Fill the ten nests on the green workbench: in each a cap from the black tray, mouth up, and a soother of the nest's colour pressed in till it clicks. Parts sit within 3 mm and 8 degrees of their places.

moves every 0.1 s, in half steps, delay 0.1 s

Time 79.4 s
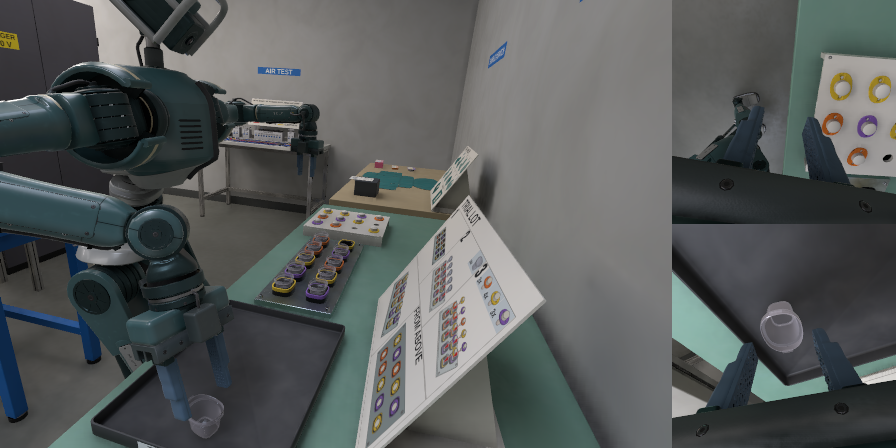C518 R469592344526595484550500587054e385519339 L481563581500600500593500462038e411514606

R500518500500500500478e503508500
R500508500e497506500
R500502500
hold
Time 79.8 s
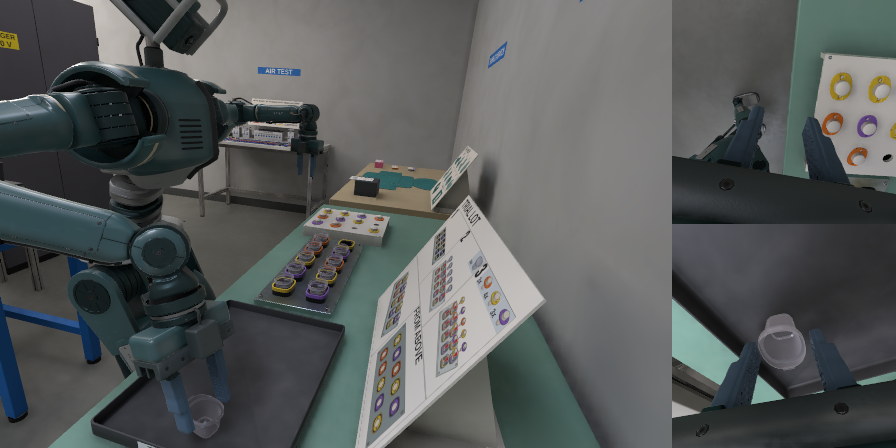C518 R470596344527595484550500587044e386519339 L481563581500600500593500462038e411514606

hold
hold
hold
hold
R500494500
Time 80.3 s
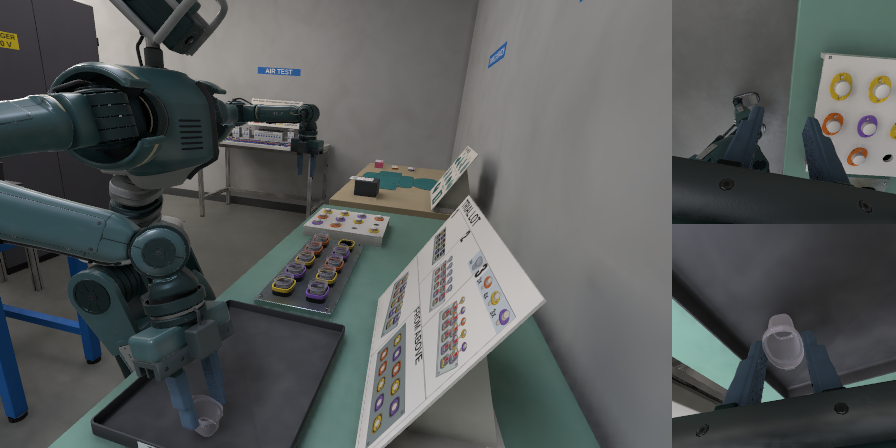C518 R469596344527595484550500587035e386519339 L481563581500600500593500462038e411514606

R500472500
R501450504
R510442530500492500500
R521446558500484503500
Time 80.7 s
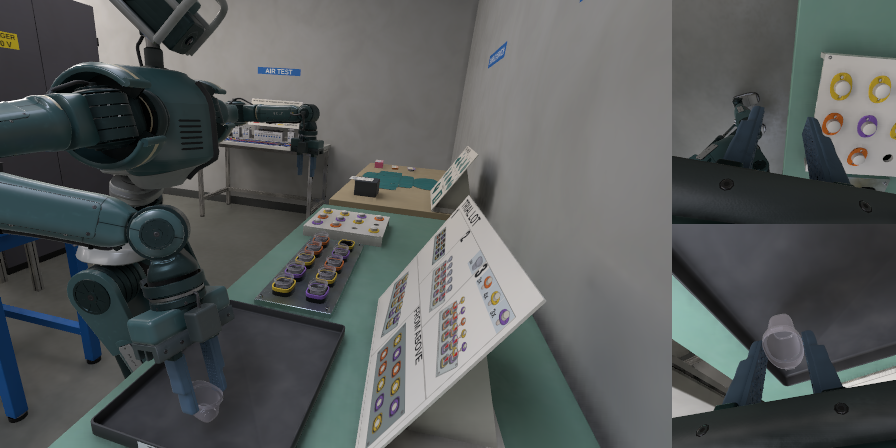C518 R469591344527595484550500587035e384519339 L481563581500600500593500462038e411514606

R531462590500472508500
R538480612499462510500
R541492623500458508500
R540498624503458508500
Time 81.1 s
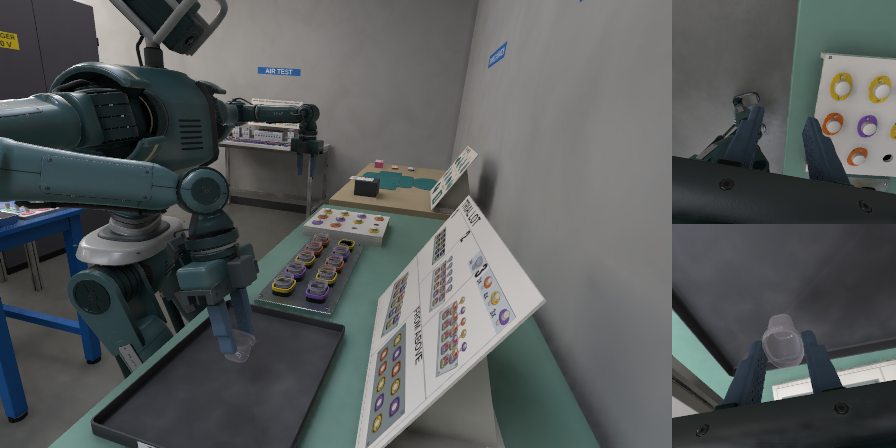C518 R476582365525596490528503596035e395516337 L481563581500600500593500462038e411514606

R538502626503456508500e624472508
R538502626501456507500e632466518
R540500624503458506500e630470531
R541500626504458504500e627474545
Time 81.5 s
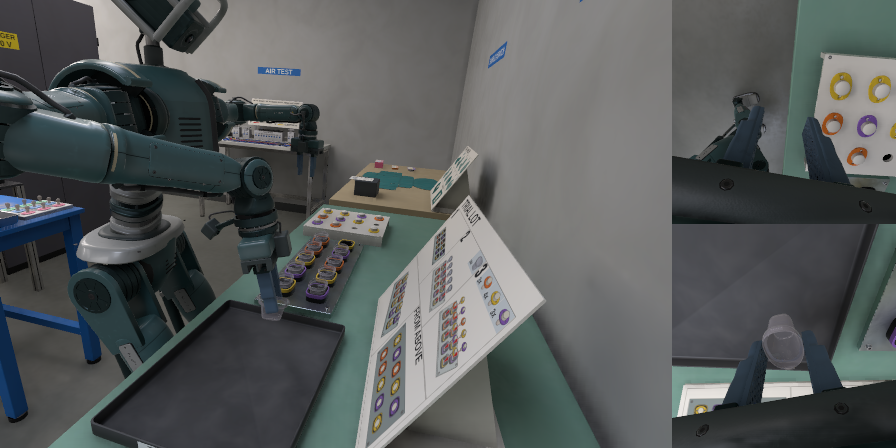C518 R485582391521598498496503600035e422510338 L481563581500600500593500462038e411513606

R540500624503456503500e622478556 Le501502501
R540500624503456503500e616482568
R538502626506456503500e606490575
R538502626504456501500e596496582
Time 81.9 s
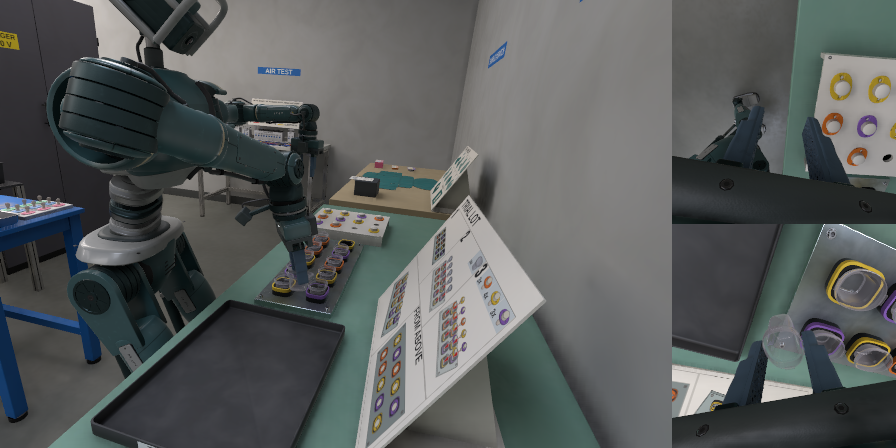C518 R493582417518598506465501594035e449505350 L481563581500600500593500462038e411514606

R538498626506456500500e585500585
R540500624506456500500e576508590
R540500624506456497500e567510592
R540500624506456497500e558510595
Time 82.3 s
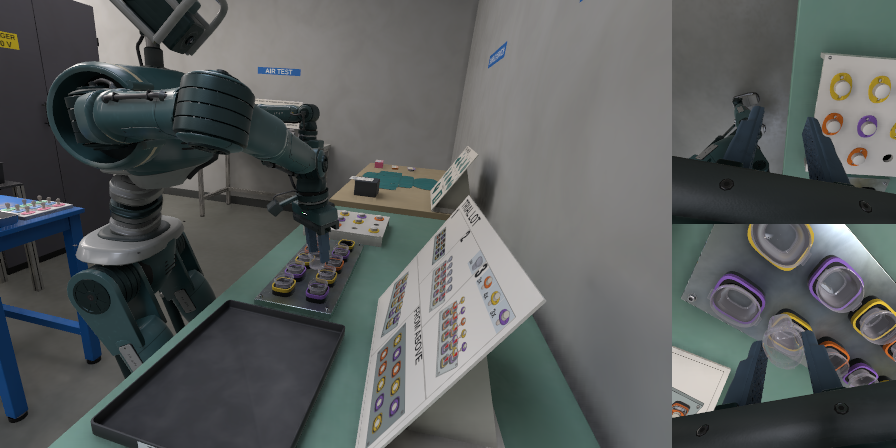C518 R502582444514598514437498578035e468505368 L481562581500600500593500462038e411514606

R540500624507456496500
R540500624507458496500
R538502623507458496500
R540500622507458493500
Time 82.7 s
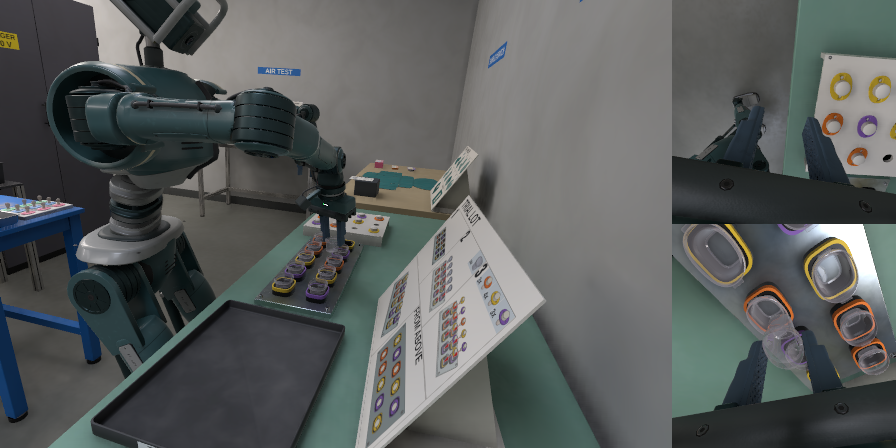C518 R510582470511597522416497554035e479509389 L481563581500600500593500462038e411513606

R540504619507458493500
R537510610507462493500
R527520583506476494500
R518524552503488497500
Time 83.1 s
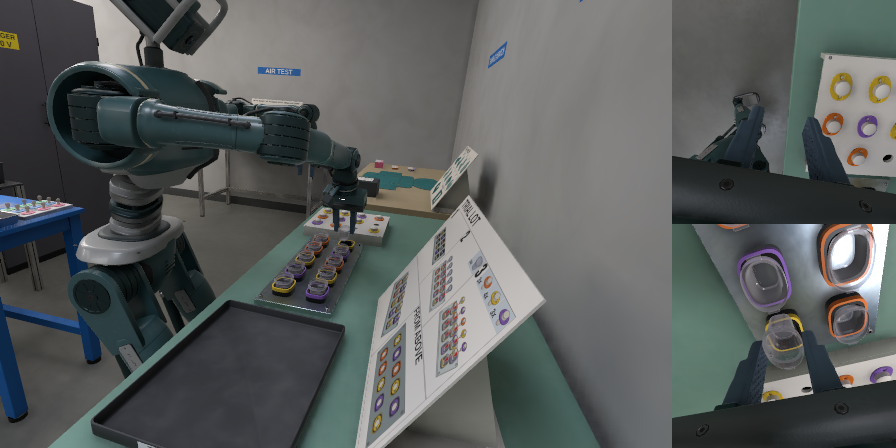C518 R518583495507595529404499527035e483515411 L481563581500600500593500462038e411513606

R511516523
R506506506501500499500
hold
hold
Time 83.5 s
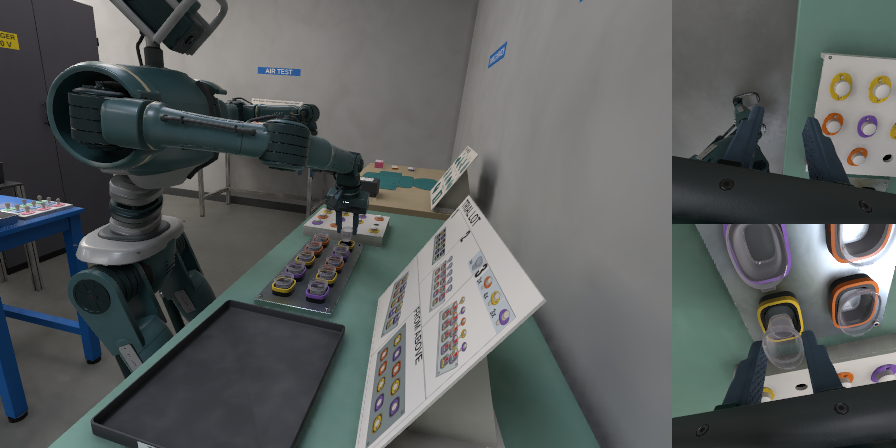C518 R520586500507595530403500524035e482519419 L481563581500600500593500462038e411513606

hold
R501512504
R503524508
R501528507
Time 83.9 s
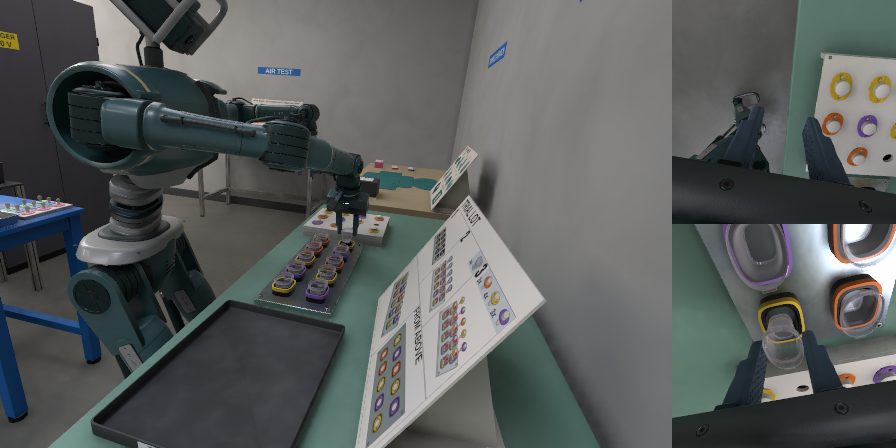C518 R520588500507595530403500525035e482519419 L481563581500600500593500462038e410513606

R501524501
R500518500
R500512500500500500516
R500506500
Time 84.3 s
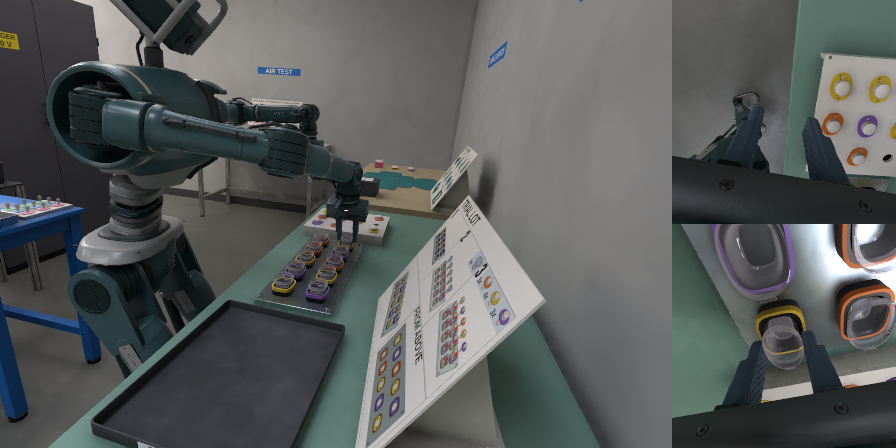C518 R520593501507595530403500525035e482522421 L481563581500600500593500462038e410513606

hold
hold
hold
R500498500
R500490500
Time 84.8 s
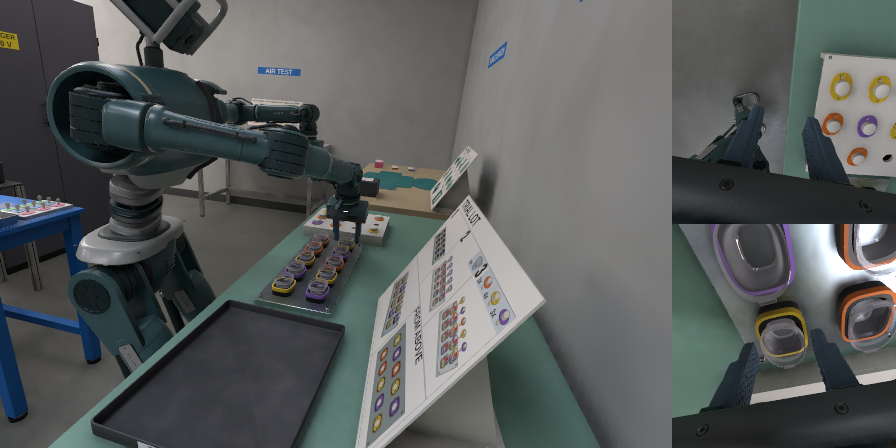C518 R520593501507595530403500525051e482523421 L481563581500600500593500462038e410513606

R501468499
R501450499
R500438500
R499440501
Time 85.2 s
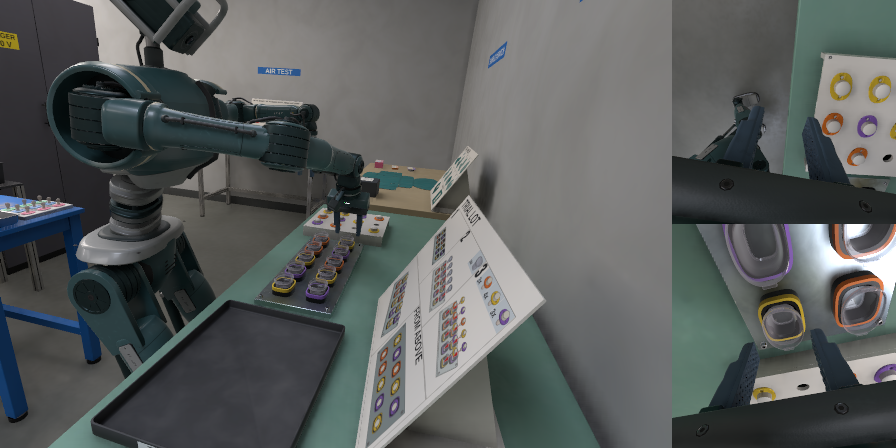C518 R520586501507595530403500525051e482520420 L481563581500600500593500462038e410513606

R501462499
R501486499
hold
hold
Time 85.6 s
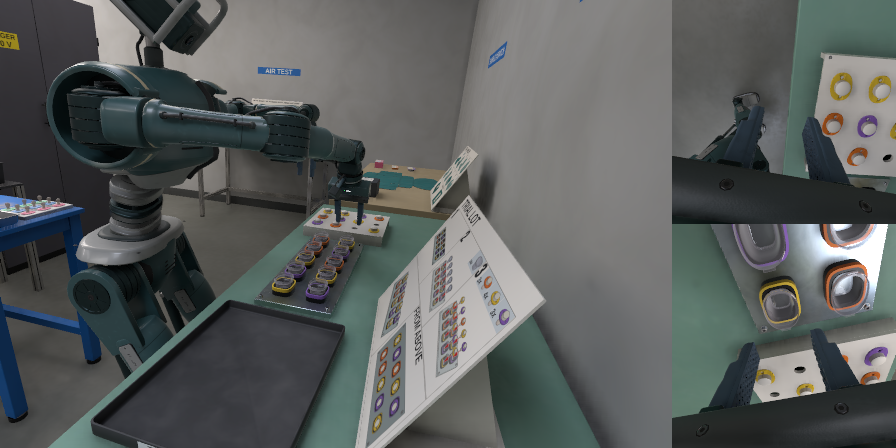C518 R520579501507595530403500524051e483515419 L481563581500600500593500462038e410513606

R490500479 L506510483500498500494
R477498452497500500500 L513520462500496500500
R467496419 L523534435500494500500
R458496398496500501500e491470398 L531544418499490499500
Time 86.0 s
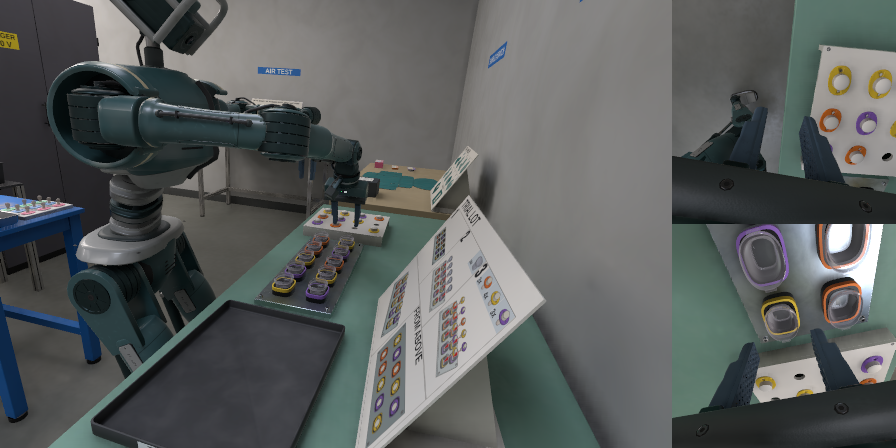C518 R517578494508595529403500525051e483514414 L483565576500600500593500464032e413513606

R450496383496500501500e482472385 L534552407499490499500
R448496377494500503500e472478384 L535554400500490500500
R445496371494500503500 L535554400500488500500
R445494371493500501500 L534550407499488499500
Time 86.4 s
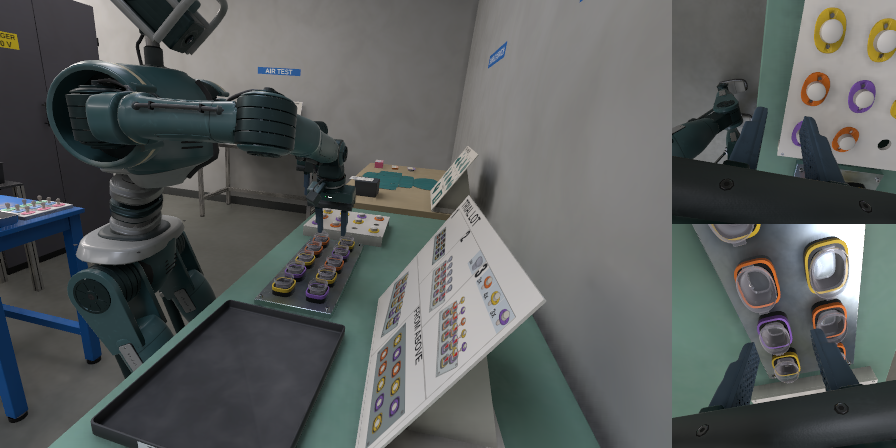C518 R508577473507596527403500525051e479509390 L489575559500600500596501471032e430511603

R443496373493500501500 L527542425499492499500e568520469
R445496374494500503500e428488394 L518528448499496499500
R445496371493500504500 L510514473
R445492371493500504500
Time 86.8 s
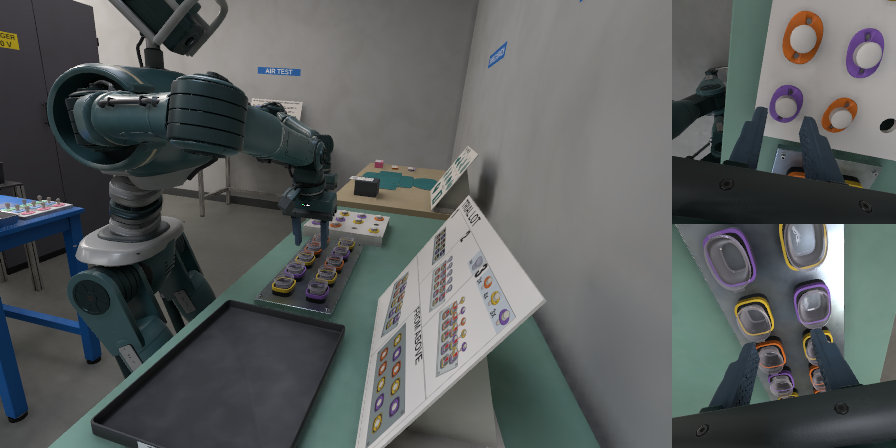C518 R496577446507597523403501525051e466506366 L495584543500600501597501477032e446514596

R443494373492500503500 L500502500
R445496371
R443496370494498503500
R443496370493500504500
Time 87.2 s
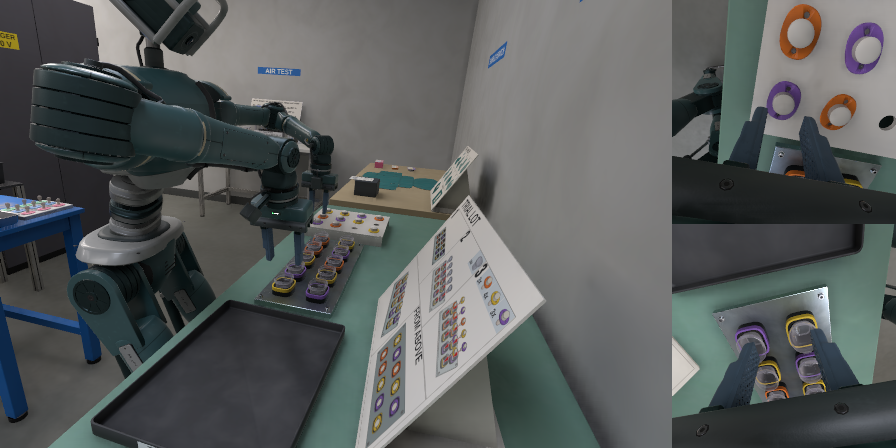C518 R482575416506598519403501525051e443507346 L496585541500600500597500477032e447514596

R445494371492500503500
R445494371492500503500
R443494373493500504500
R446496378493500504500
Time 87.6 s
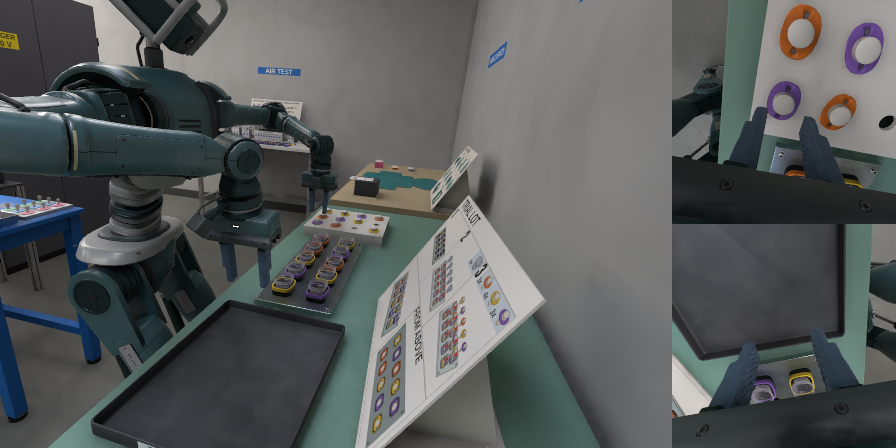C518 R470574390505599515403501525051e413512336 L496585541500600500597500477032e447514596

R458496401
R470498431e436520510
R484500462e470516507
R494500486
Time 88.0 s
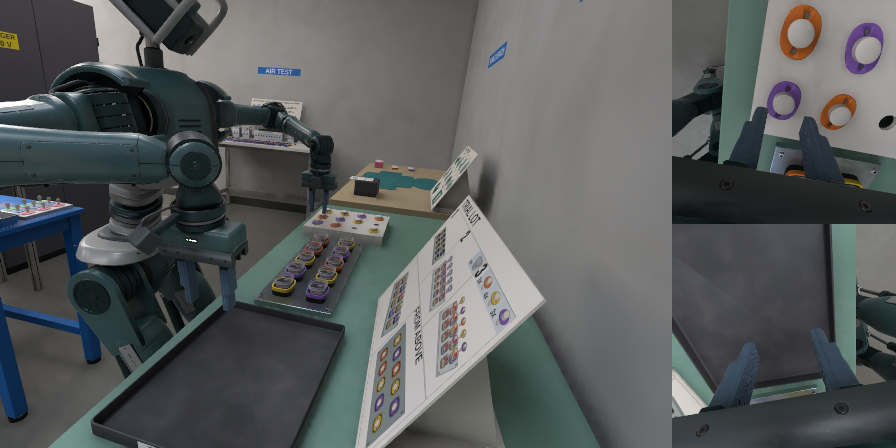C518 R462573372504599513403501525051e392517337 L496584541500600500597500477032e447514596

hold
hold
L500516503500514500500
L499532507500526500500
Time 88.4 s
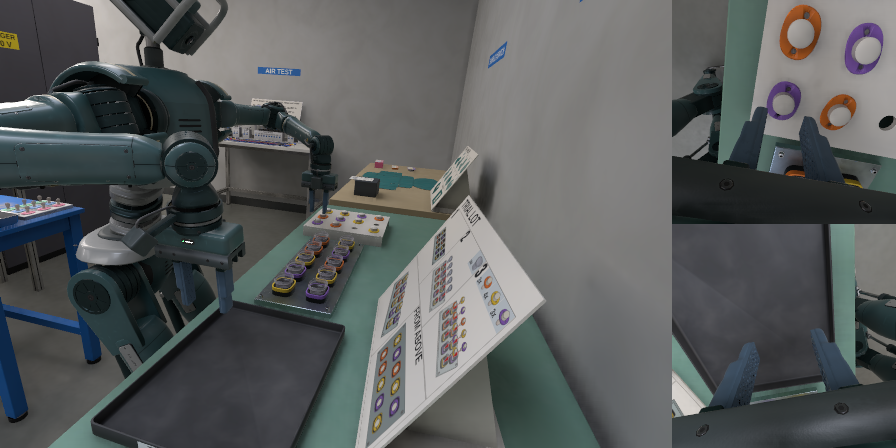C518 R462573371504599513403500525051e390518338 L496585541500600500597500476032e447514596

L499536507499520501500
L500528503
L501518499
L501510499500500500480
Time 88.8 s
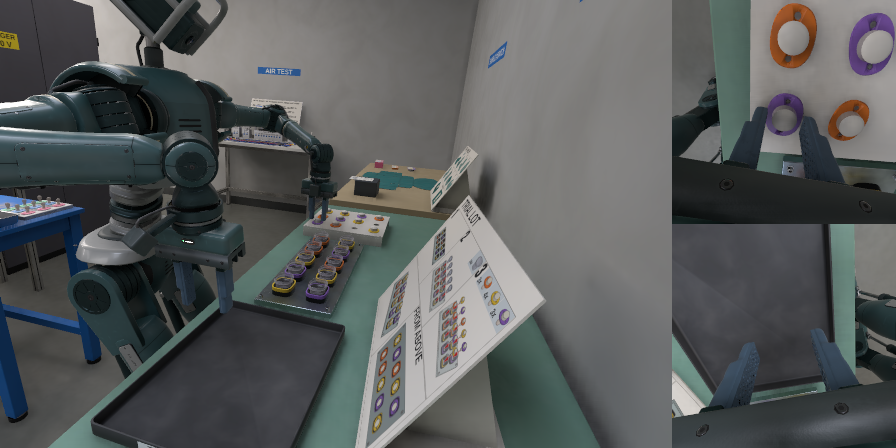C518 R462573371503599513403500525051e390518338 L496592543500600500594500465032e447516596

hold
hold
hold
hold
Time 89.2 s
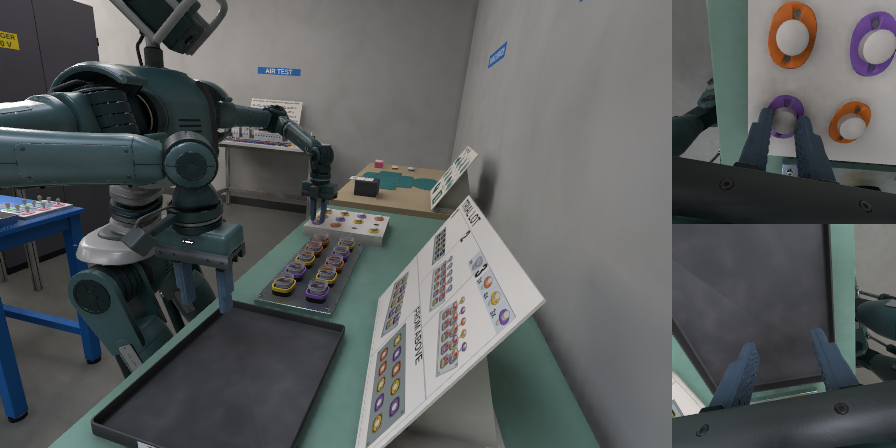C518 R462573371503599513403500525051e390518338 L496592542500600500594500465022e448516595

hold
L500496500
L500486500
L500472500
L500454500
L500440494
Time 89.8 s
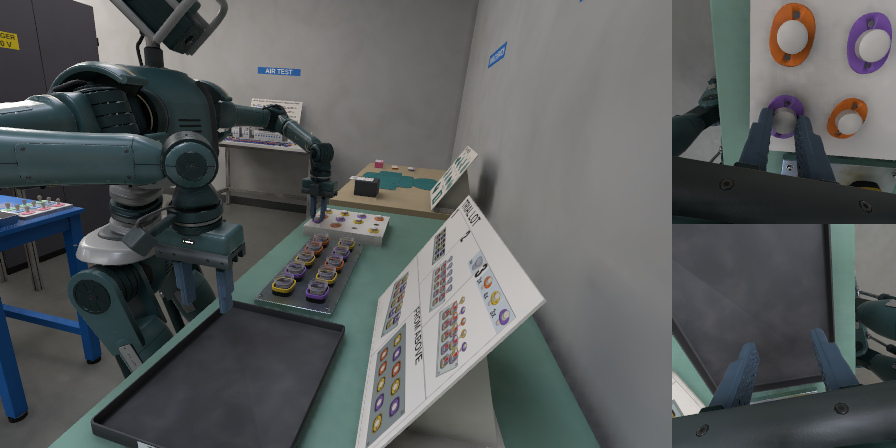C518 R462573371503599513403500525051e391518338 L496589542500600500594500465022e447515596

L501446462500498500500
L504458425
L507476391500498500500
L507488374500496500500
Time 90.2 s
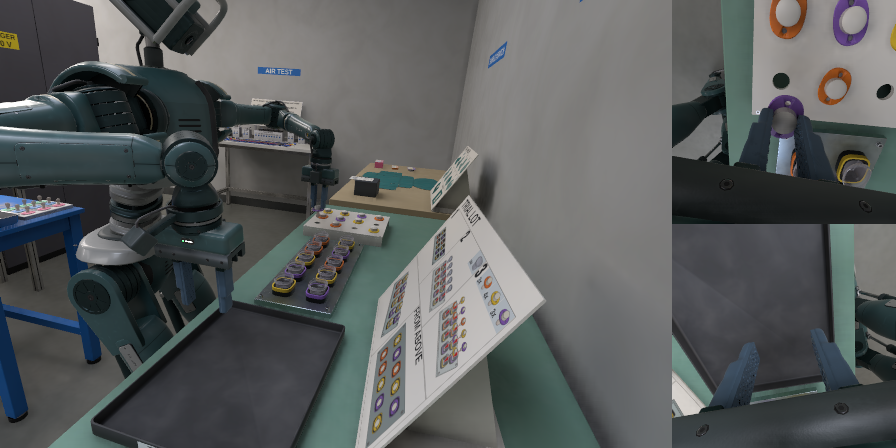C518 R462573371504599512403500525051e390518338 L496579537500600500594500466022e451512593

L506498364e592494414
L506500364499496499500
L506500364499496499500
L506500364497496500500
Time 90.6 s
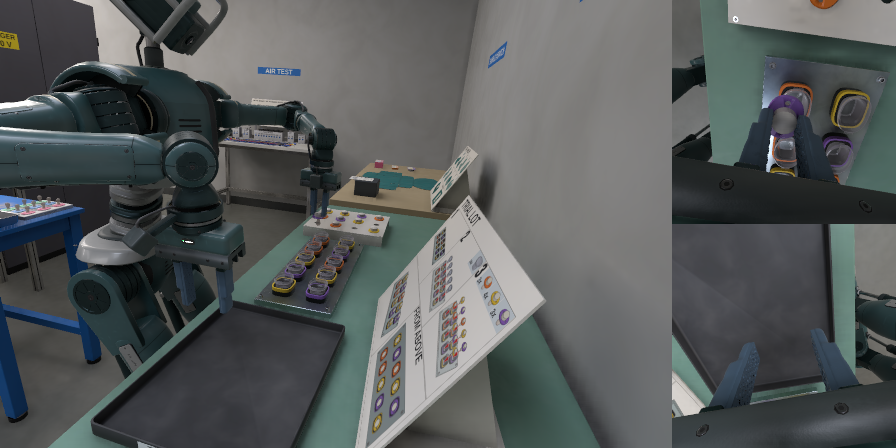C518 R462573371503599512403500525051e391518338 L498577507500600501595500468022e471512575

L506500364497496500500
L507500366499496499500
L507500366500496500500
L507500366500496500500
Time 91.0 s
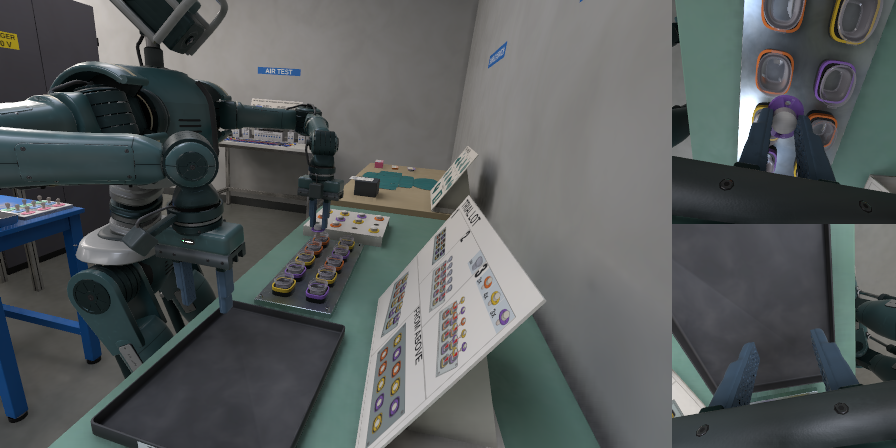C518 R462573371503599512403500525051e391518338 L499577478500600500596500471022e483514550

L507500366499496499500
L507502366499496499500
L507506368
L507510377499498499500
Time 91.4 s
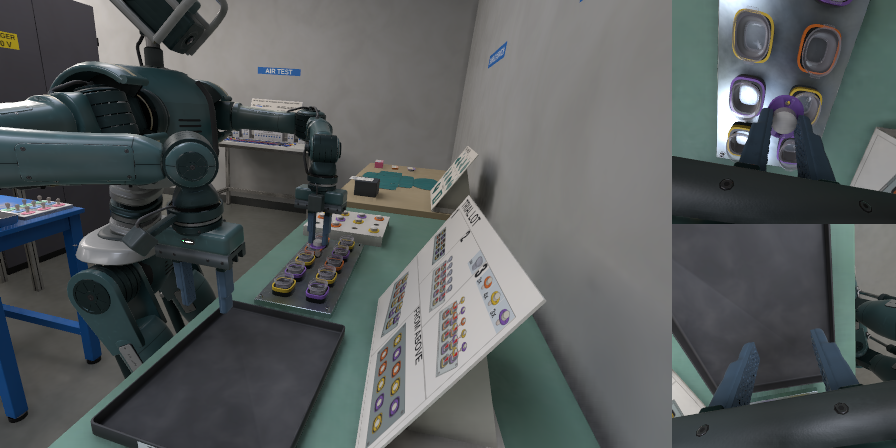C518 R462573371503599512403500525051e391518338 L501577449499600501597501474022e486515522

L506518407499498499500
L504524439499498499500
L506518472
hold
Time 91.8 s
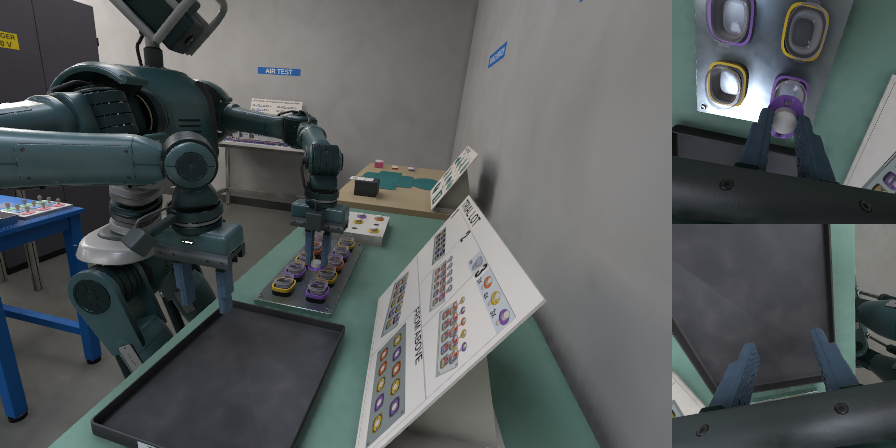C518 R462573371503599512403500525051e391518338 L501580428499600501597501475022e481518500

hold
hold
hold
L504520507
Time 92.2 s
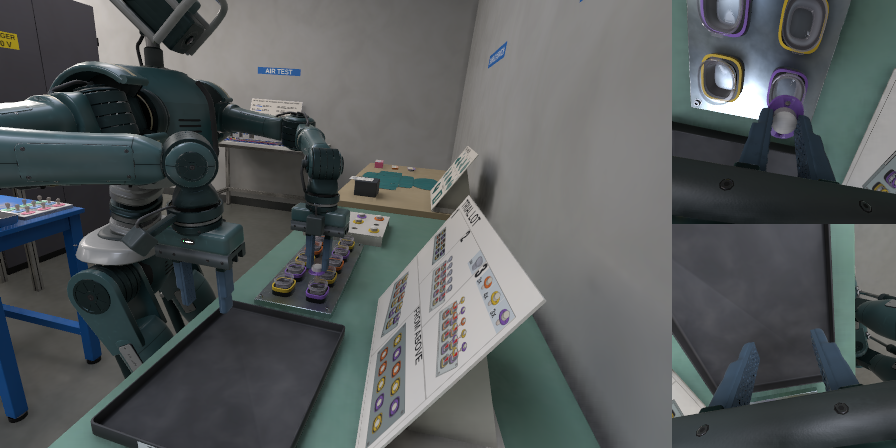C518 R462573371503599513403500525051e391518338 L502581427500600500597500475022e481519499

L507538513500502500500
L506540511
L501530504
L500522500
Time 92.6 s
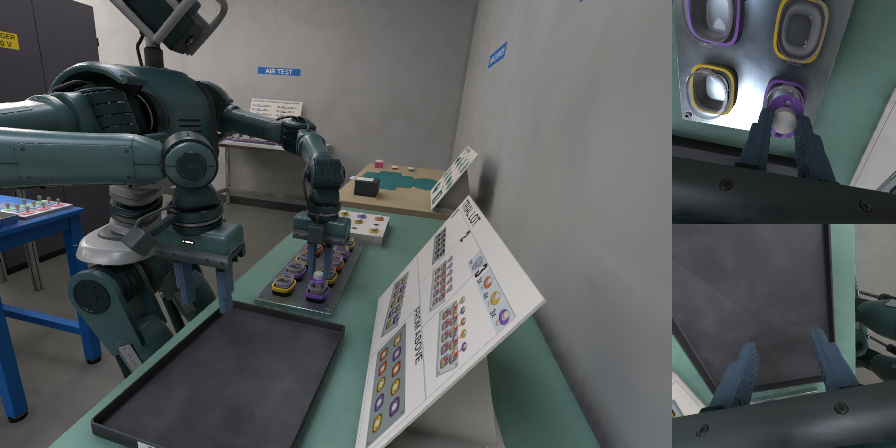C518 R462573371503599513403500525051e390518338 L503587429500600500597500475022e481522500

L500518500
L500516500
L500516500
L500520500
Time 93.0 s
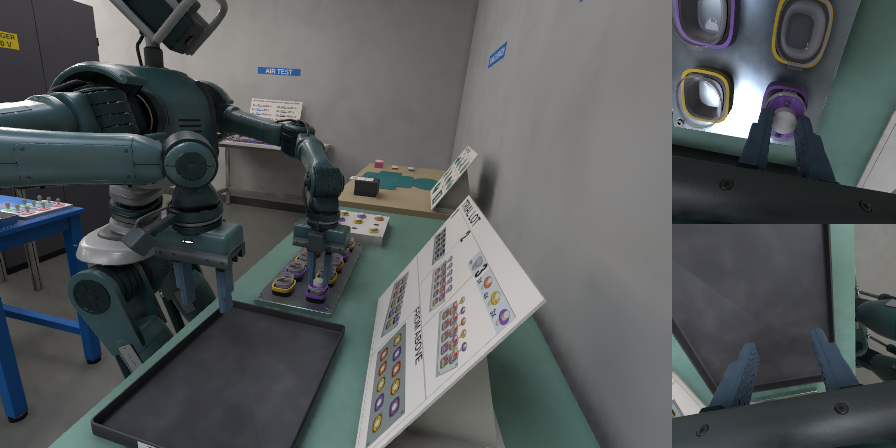C518 R462573371504599513403500525051e390518338 L503591429500600500597500475022e480524499

L500524500
hold
L500520500
L500504500
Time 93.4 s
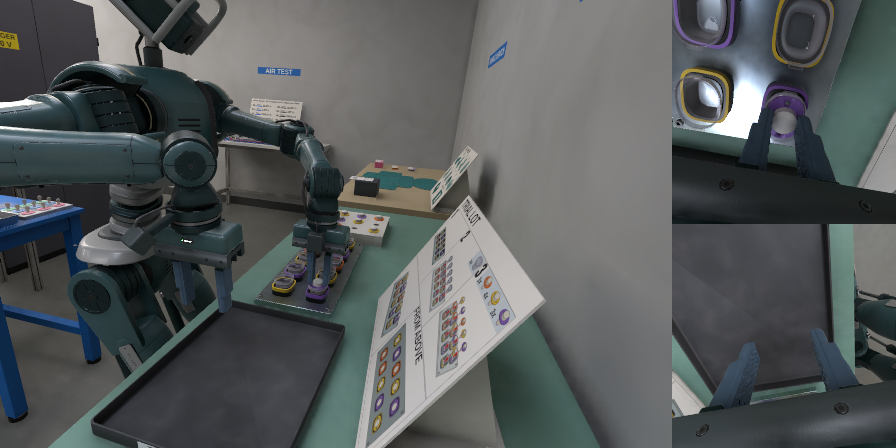C518 R461573371504599512403500525051e390518338 L503591429500600500597500475022e480524499

L501488501
L500484500
L500488500
hold
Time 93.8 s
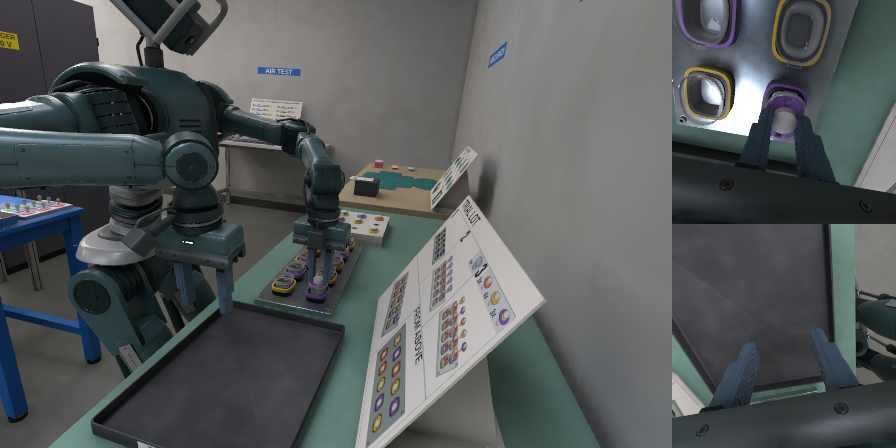C518 R462573371503599513403500525051e391518338 L503589429500600500597500475022e481523500

hold
L500508500
L500514500500500500510
L500512500
hold
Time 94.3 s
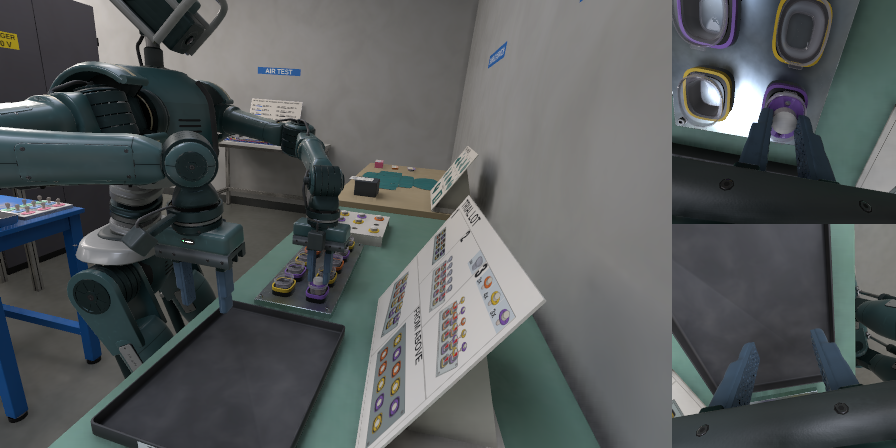C518 R462573371503599513403500525051e390518338 L503590429500600500597500475022e480523499

hold
hold
L500498500
L500492500
L500478500
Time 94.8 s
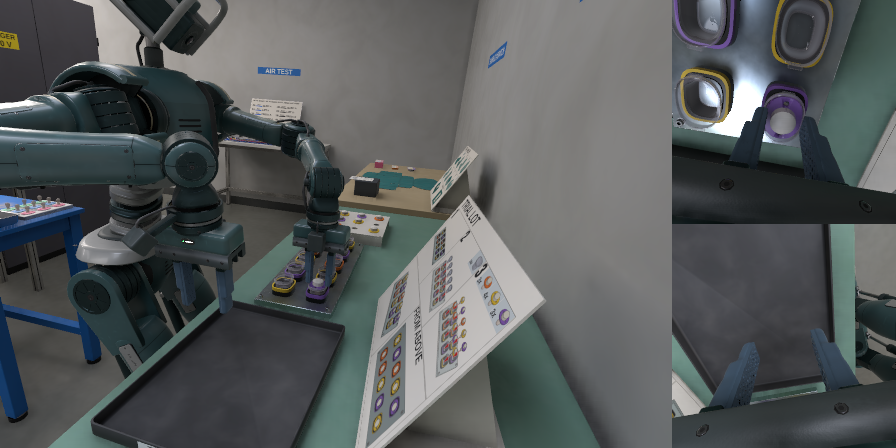C518 R462573371503599513403500525051e390518338 L503590429500600500597500475032e480524499

L503464506
L514460534
L527466566
L540478596500498500500
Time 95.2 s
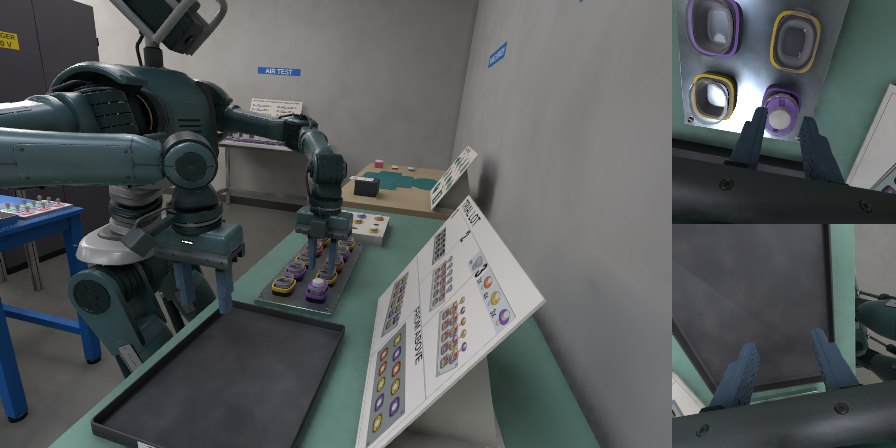C518 R462573371503599513403500525051e390518338 L505583434500600500597500475032e482520503

L544488612
L548496619
L547500620
L548502622
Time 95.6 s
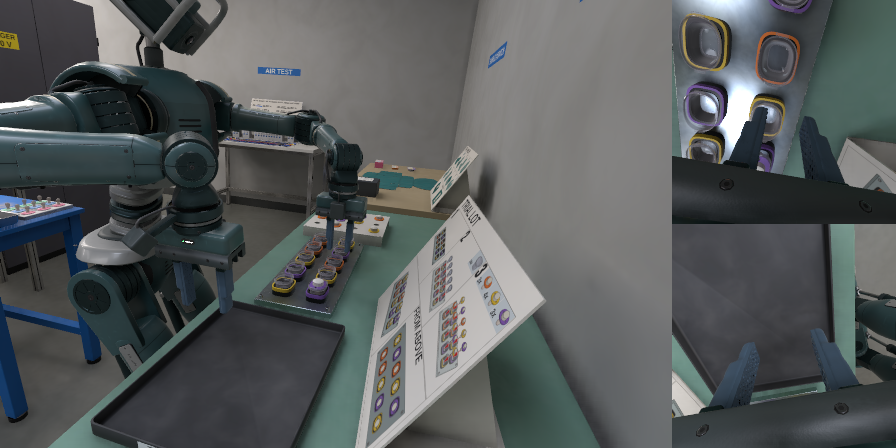C518 R462573371503599513403500525051e390518338 L514581458500600500597500475032e486517524

L547502620501498501500
L547502620
L548500619
L548500619
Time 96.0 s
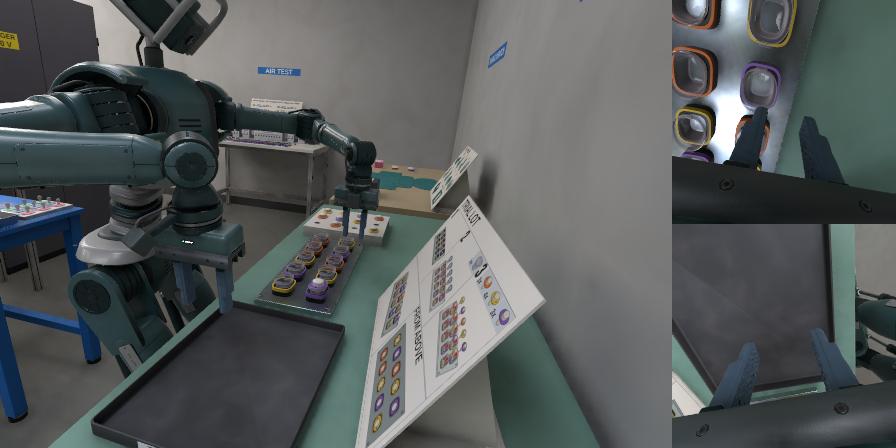C518 R462573371503599513403500525051e390518338 L523581480500600500597500476032e485517544

L547500620
L547502620501498499500
L548504619
L547506617
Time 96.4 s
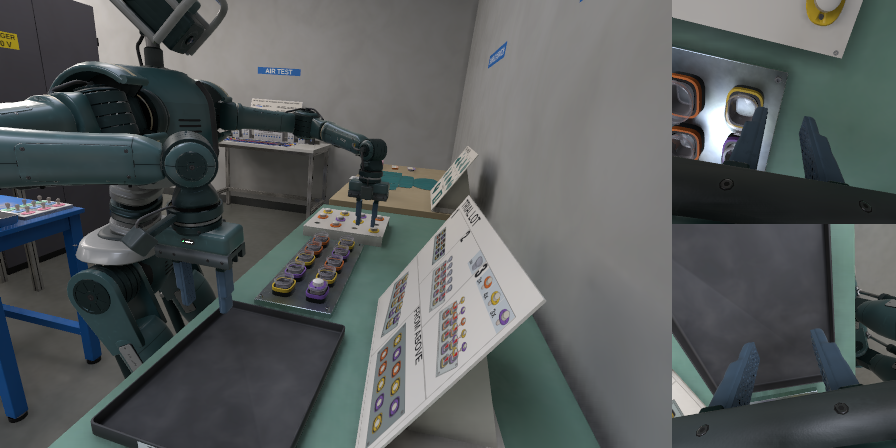C518 R462573371504599513403500525051e390518338 L532581506500600500597500477032e480517559

L544510609501498501500
L533516583
L521520555
L510514527
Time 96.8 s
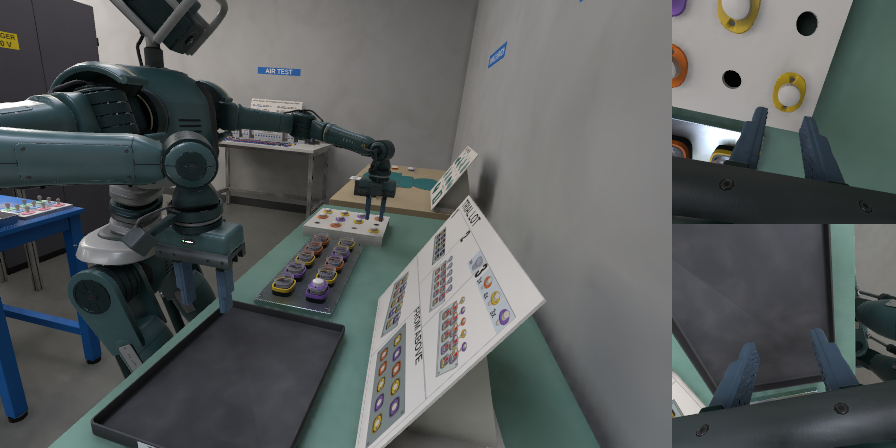C518 R462573371503599513403500525051e390518338 L542584530500600500597500478032e477518565

L503506508
hold
hold
L500512497500502500500e499498499
L501524496
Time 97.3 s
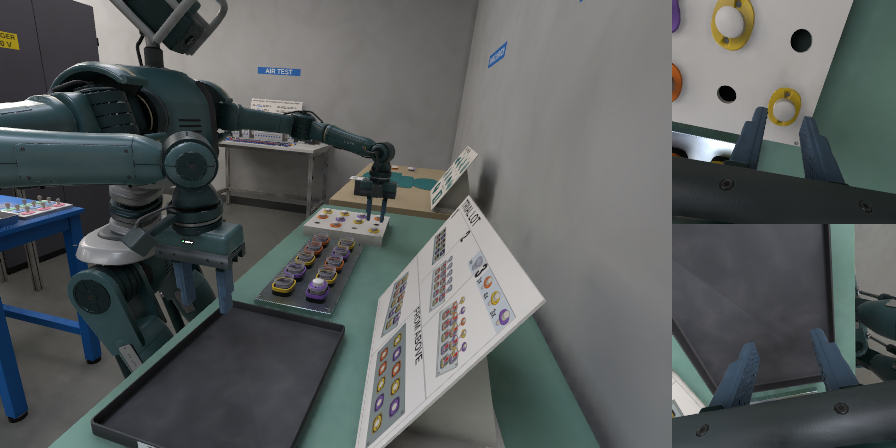C518 R462573371503599513403500525051e390518338 L543585532500600500598500478032e477519565

L500530497499502499500
L499530499
L500520500
L500510500500500500480
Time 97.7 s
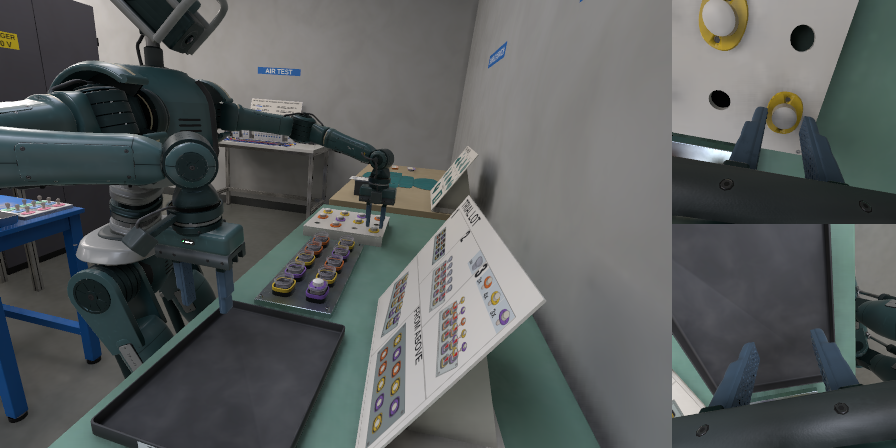C518 R462573371503599513403500525051e391518338 L543590531500600499597499476032e477521565

L500504500
hold
hold
hold
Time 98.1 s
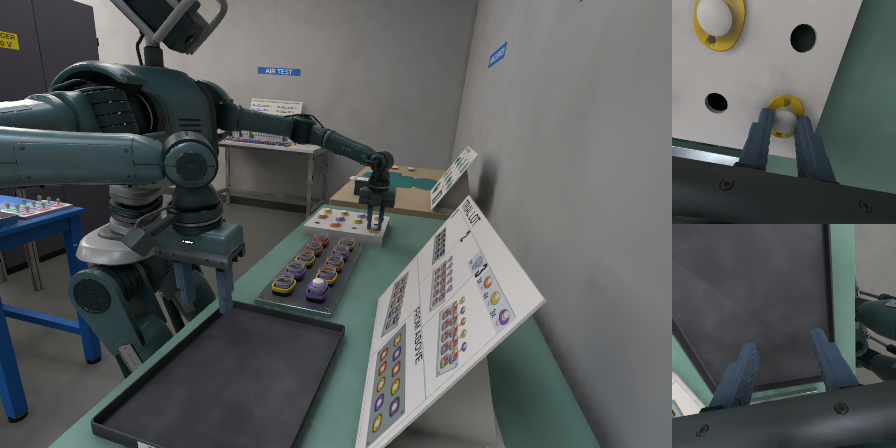C518 R462573371503599513403500525051e391518338 L543592531500600500597499476022e477521564

L500500500
L500496500
L500486500
L501472501
L500454500
L497440494
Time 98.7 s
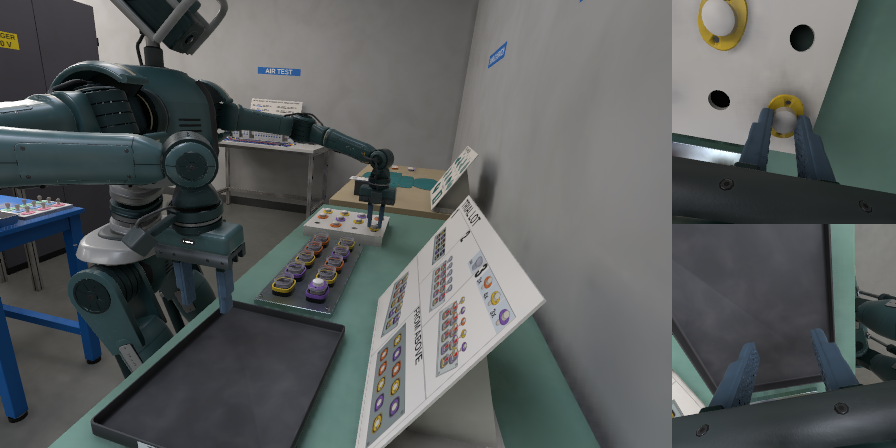C518 R462573371503599513403500525051e391518338 L543590531501600499597499476022e477520565

L482442467
L462456436
L445476408
L435488393
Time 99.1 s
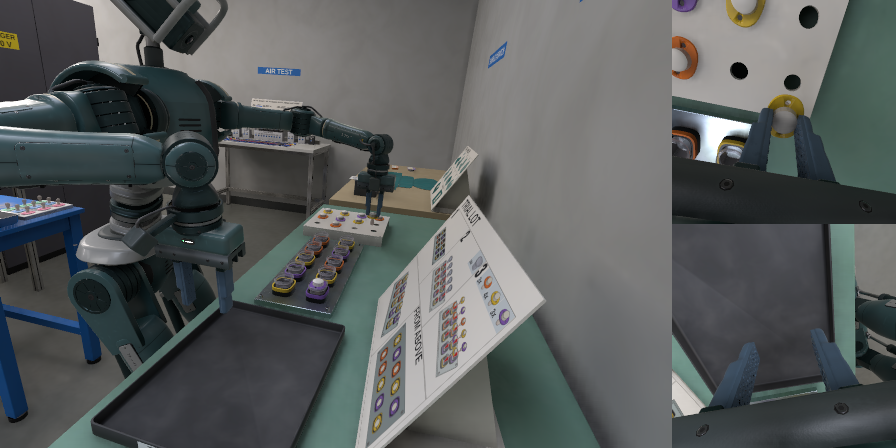C518 R462573371503599513403500525051e391518338 L539578525501600500597499476022e477515566

L431496385
L429496384e520492460
L429498384e523494449
L429500384499498501500e523496443
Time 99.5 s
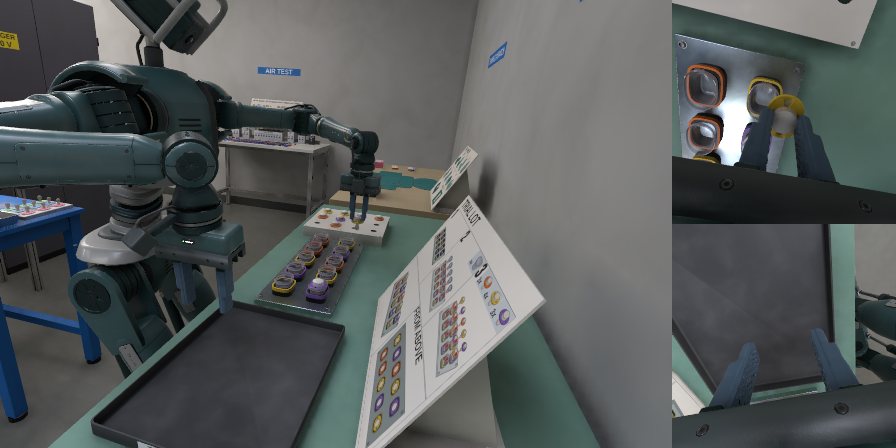C518 R462573371503599513403500525051e391518338 L526576504500600500597500476022e480513560

L431500385
L431500385
L431498385
L429498387
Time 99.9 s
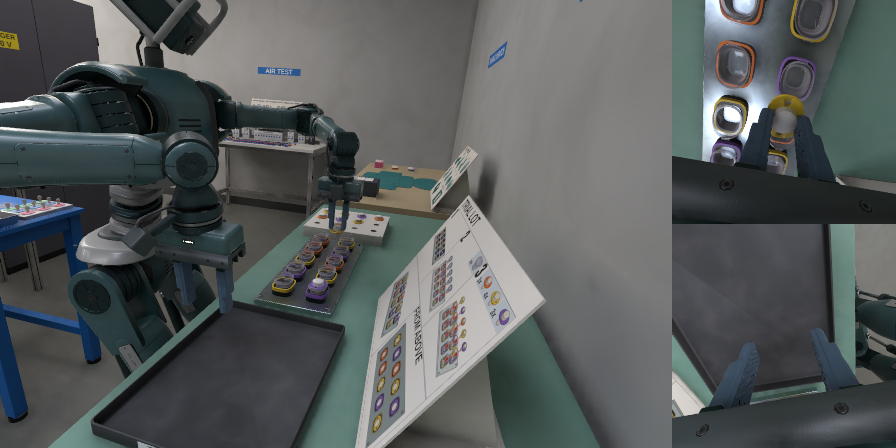C518 R462573371503599512403500525051e391518338 L512576479500600500597500477022e485513546

L431498385
L431502385
L433506388
L436510397497500500500
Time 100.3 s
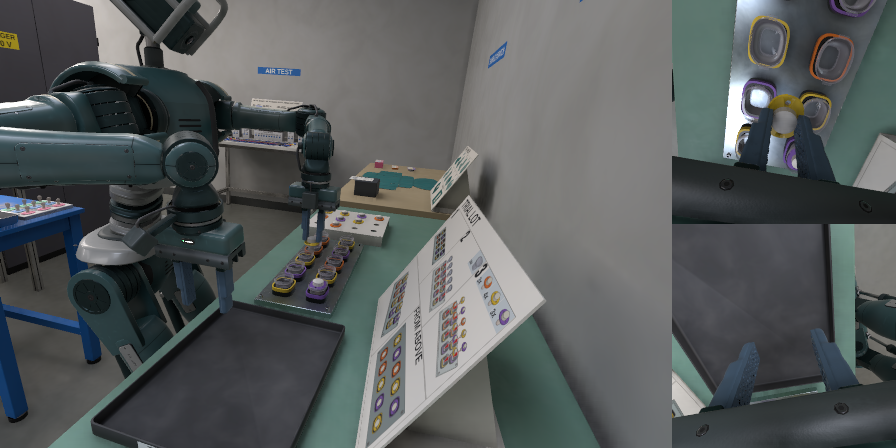C518 R462573371503599512403500525051e391518338 L495576452500600501597500477022e487514525

L450520419
L467526448
L484518476
hold
